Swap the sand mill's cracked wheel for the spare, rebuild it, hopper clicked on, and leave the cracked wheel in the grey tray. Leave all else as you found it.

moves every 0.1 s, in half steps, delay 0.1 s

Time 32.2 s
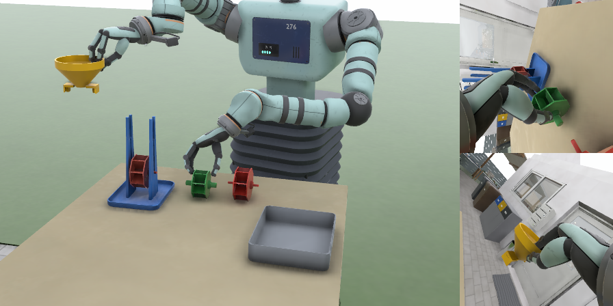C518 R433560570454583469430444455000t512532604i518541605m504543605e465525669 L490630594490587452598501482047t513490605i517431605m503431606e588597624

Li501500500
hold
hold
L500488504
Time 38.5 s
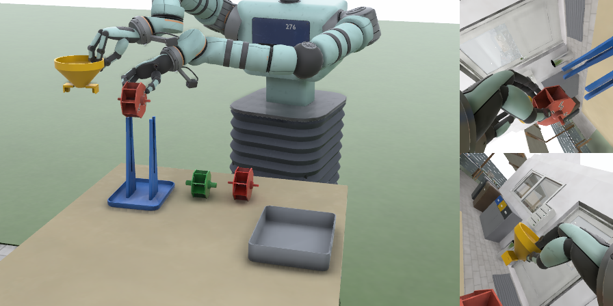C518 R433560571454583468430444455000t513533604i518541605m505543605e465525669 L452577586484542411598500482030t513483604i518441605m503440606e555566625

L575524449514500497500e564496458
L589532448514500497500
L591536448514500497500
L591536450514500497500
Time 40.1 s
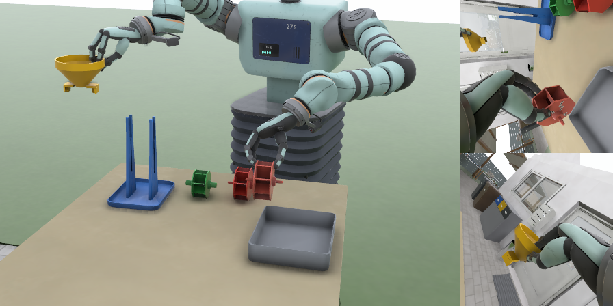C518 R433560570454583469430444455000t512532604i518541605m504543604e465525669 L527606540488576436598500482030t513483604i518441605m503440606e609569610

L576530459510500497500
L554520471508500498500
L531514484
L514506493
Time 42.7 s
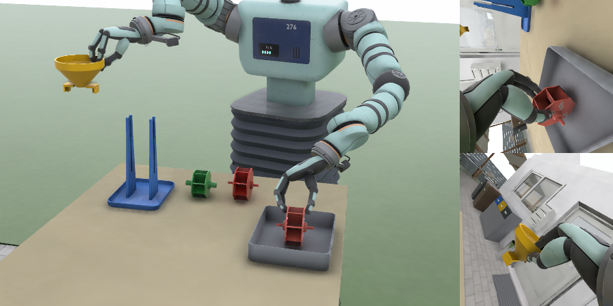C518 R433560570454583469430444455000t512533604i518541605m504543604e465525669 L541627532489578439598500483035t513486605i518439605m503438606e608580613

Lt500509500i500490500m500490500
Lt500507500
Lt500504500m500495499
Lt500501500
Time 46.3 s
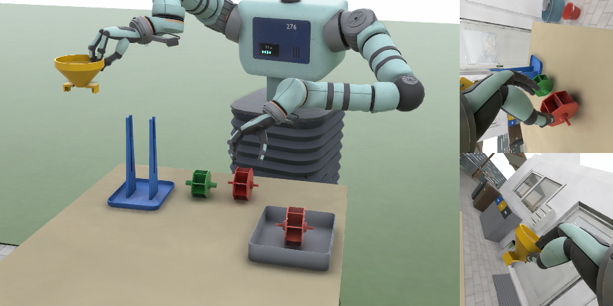C518 R433560570454583469430444455000t513533603i518541605m503543604e465525669 L518621598487582444597500477052t513493605i518428605m503428605e619584617

L497522488
L495524486
L497522488500500498500
L497518490t500498500i499502500m500503500
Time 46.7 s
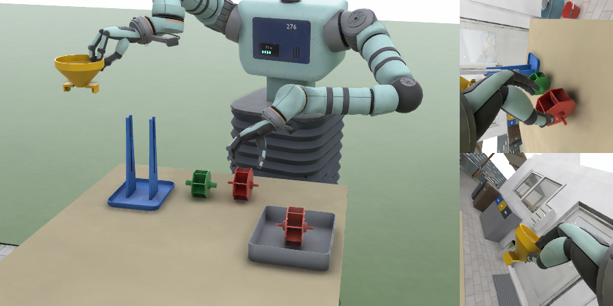C518 R433560570454583469430444455000t513533603i518541605m503543604e465525669 L517625595487582444597500477052t513493605i518428605m503428605e618586617

L498512494500500500500t500492500i499508500m500508500
Rt510547456m501486492 Lt500489500i500512500m500512500
Lt500489500i500512500m500512500
L500502502t500499500i500502500m500501500
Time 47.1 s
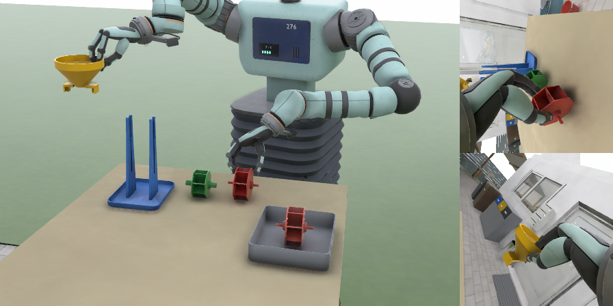C518 R433560570454583469430444455000t513533603i518541605m503543604e465525669 L517628593487582444597500477039t513487605i518435606m503435605e617586617

Lt501490498i500506499m500502499
Lt502479495i500512497m501505498
Lt502474492i499516495m501508497
Li499516495
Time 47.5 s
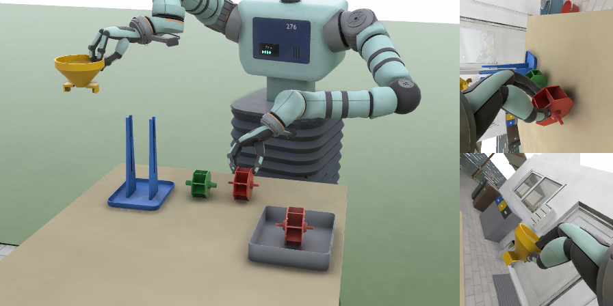C518 R433560570454583469430444455000t513533603i518541605m504544605e465525669 L517628593487582444597500477031t513482604i518439605m504438605e617586617

L500500502t502474491i499519494m500511497
L500488502t502474492
L498472502
L488452503496500500500
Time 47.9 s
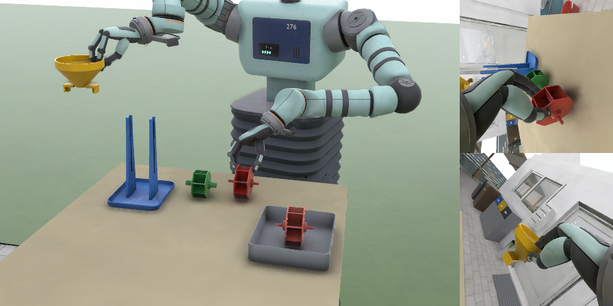C518 R433560570454583469430444455000t513533603i518541605m504544605e465525669 L517626593487582444597500477030t513482604i517440605m503439605e617586617

L476434503490500501500
L456430507486500503500
L440430508480498505500
L432430508476498505500
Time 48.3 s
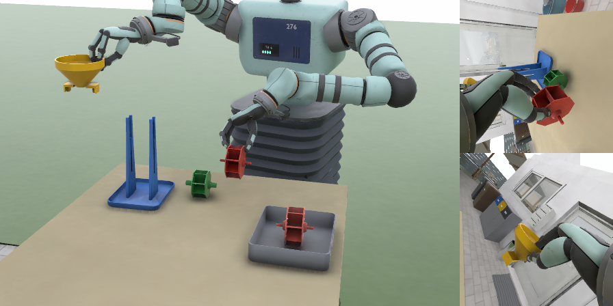C518 R433560570454583469430444455000t513533603i518541605m504544605e465525669 L509612594486577438597500477030t513482604i517440605m503439605e612581614

L430428508476498505500
L428428508476498505500
L430428508474498504500
L430428510474498506500
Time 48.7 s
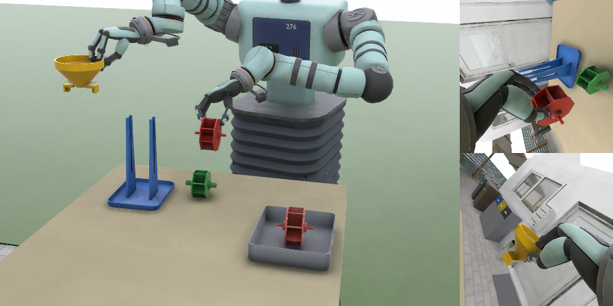C518 R433560570454583469430444455000t513533603i518541605m504544605e465525669 L494595594485564425598499479030t513482604i517440605m503439605e597578612

L428430510474498506500
L426434508474498506500
L422444509472500506500
L414464509468500506500
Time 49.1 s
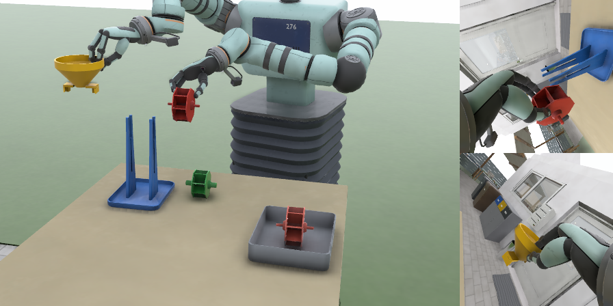C518 R433560570454583469430444455000t513533603i518541605m504544605e465525669 L478579596484548414598499481030t513482604i517440605m503439605e580572614

L410486509468498508500
L420510509470498508500
L434524508476500505500
L456524505484500503500
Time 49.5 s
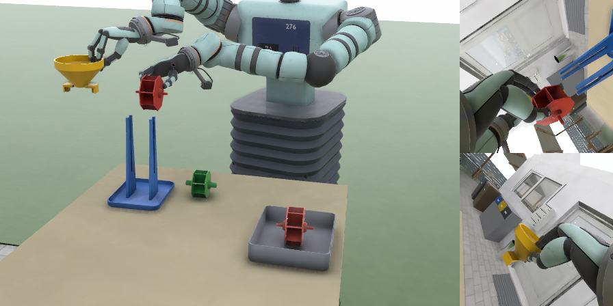C518 R433560571454583469430444455000t513533603i518541605m504544605e465525669 L459577597484527405599500483030t513482604i517440605m503439605e563570621

L476520503490500503500
L492514502
L500506502498502500500
L504502500
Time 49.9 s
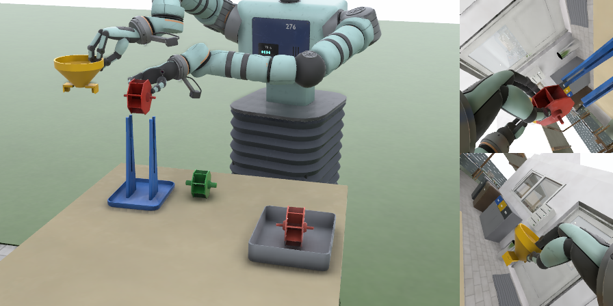C518 R433560571454583468430444455000t513533603i518541605m504544605e465525669 L454580598483521404599500483030t513482604i517440605m503439605e557572625

hold
hold
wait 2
L504502500
hold
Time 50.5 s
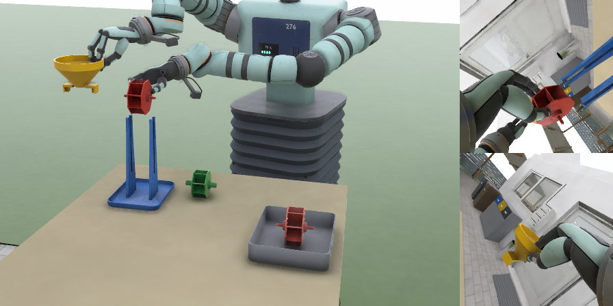C518 R433560571454583468430444455000t513533603i518541605m504544605e465525669 L454580597483521404598500482030t513482604i517440605m503439605e557572625

hold
hold
L502516502
L502530502e498498500
L502540502e498500502
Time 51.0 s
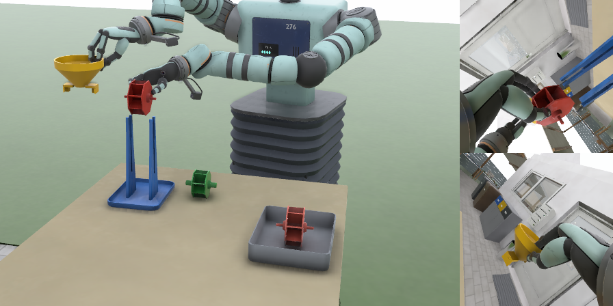C518 R433560571454583468430444455000t513533603i518541605m504544605e465525669 L454581597483521404598500482030t513482604i517440605m503439605e557572625

L502542500500500498500
L502540500
L504538502
L502538502
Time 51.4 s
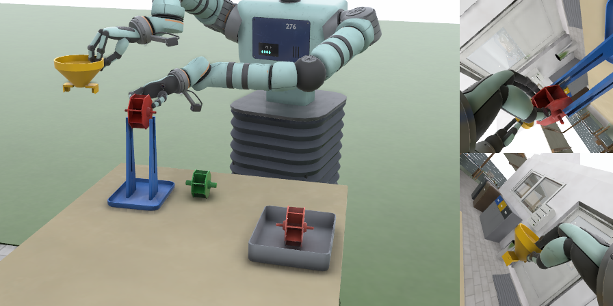C518 R433560571454583468430444455000t513533603i518541605m504544605e465525669 L454590597483521404598499482030t513482604i517440605m503439605e557575627

L502540502
L502554502
L502564502
L502562500
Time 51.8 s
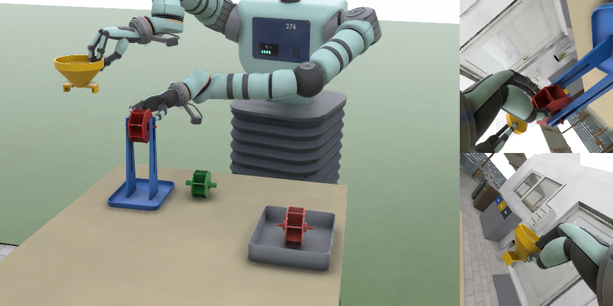C518 R433560571454583468430444455000t513533603i518541605m504544605e465525669 L454599597483521404598499482030t513482604i517440605m503439605e557580629

L502556502
L502564502e491512515
L500570502e487512519
L502568500e485514521
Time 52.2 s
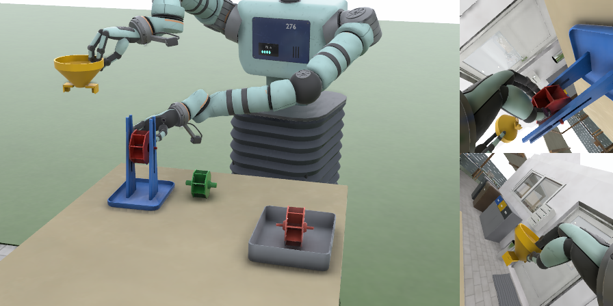C518 R433560571454583468430444455000t513533603i518541605m504544605e465525669 L454613597483521404598499482030t513482604i517440605m503439605e556585633

L502560502t500480494i500513497m500507498e487510521
L502544502t500493499i500505500m500502500e487502515
L502526502t500501500i500499500m500499500e490494505
L502512500t500501500i500499500m500499500e494492498
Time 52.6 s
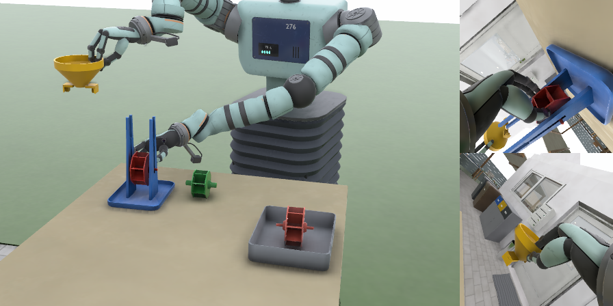C518 R433560571454583468430444455000t513533603i518541605m504544605e465525669 L454625597483521404598499482031t513483604i518439605m503439605e553589639

Ri496469478 Lt500501500i500498500m500498500e498492494
L500502500t500502500i500498500m500498500
Lt500506500i500494500m500495500
Lt500509500i500491500m500491500
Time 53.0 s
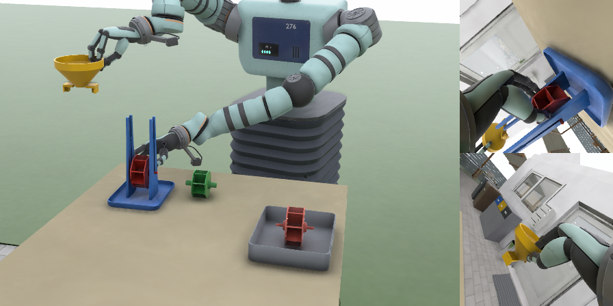C518 R433560571454583468430444455000t513533603i518541605m504544605e465525669 L454627597483521404598499482036t513485605i518437606m503437605e553589639

Li500493500m500493500
Lt500504500
hold
hold
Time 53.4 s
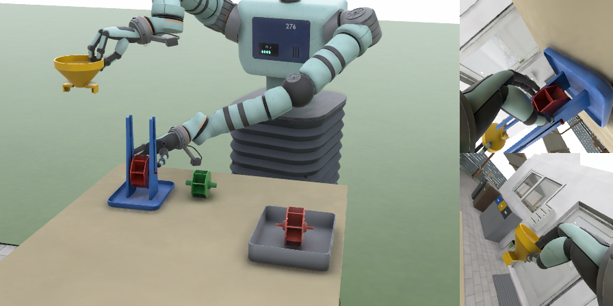C518 R433560571454583468430444455000t513533603i518541605m504544605e465525669 L454627597483521404598499482052t513493605i518429605m503429605e552589639

hold
L502502502
L505498514
L508494526
L514490529502500500500
L522486529506500500500
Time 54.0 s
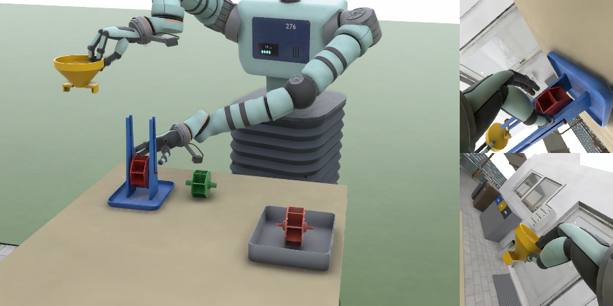C518 R433560571454583468430444455000t513533603i518541605m504544605e465525669 L455625601483522404598499482052t513493605i518429605m503429605e554590638

L537484516514498499500
L552482503522498497500e555492447
L570484496528500496500e570486440
L582488493532500496500e581486443
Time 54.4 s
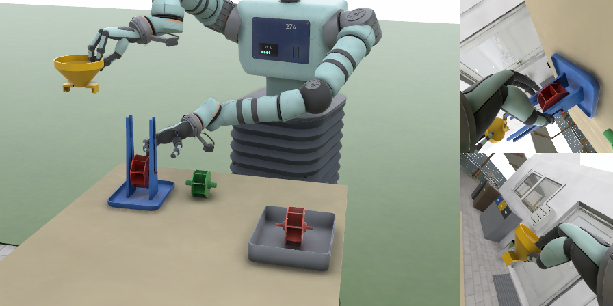C518 R433560571454583468430444455000t513533603i518541605m504544605e465525669 L465622604484534407598499483052t513493605i518429605m503429605e563591631

L586498493534498496500e581486451
L586512493536498494500
L576518493532498494500
L562520494526498496500
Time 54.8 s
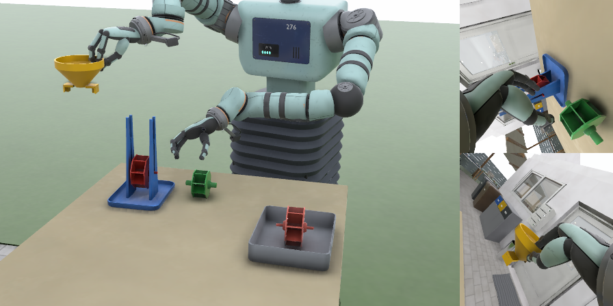C518 R433560571454583468430444455000t513533603i518541605m504544605e465525669 L483623602486557419599500483052t513493605i518429605m503429605e581590621

L544518495518500497500
L526512498512500497500
L512508499
hold
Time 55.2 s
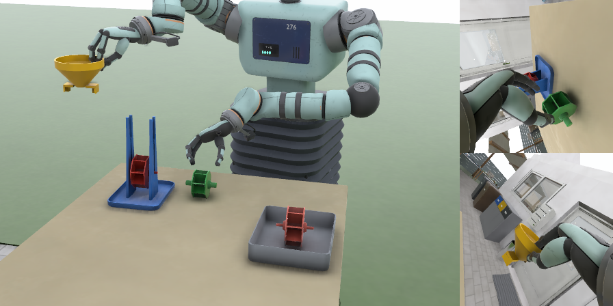C518 R433560570454583469430444455000t513533603i518541605m504544605e465525669 L491626602488567426599500483052t513493605i518429605m503429605e591589618

hold
hold
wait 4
L498506496
L497512490
